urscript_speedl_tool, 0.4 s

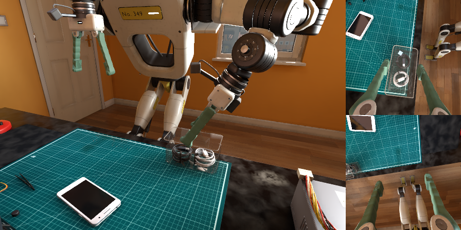R -262 113 642, 0 100 0, -93 0 37, 124. L 59 254 477, -47 86 18, 37 0 93, 83. Camera 1107, 0 39 92, 100 -1 0

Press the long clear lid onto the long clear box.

speedl(in_tool([0.000, 0.000, 0.000, 0.00, 0.00, 0.00]), a=5) # right
rq_move(0) # right
speedl(in_tool([-0.006, 0.002, 0.005, 0.00, 0.00, 0.00]), a=5) # left
rq_move(103) # left
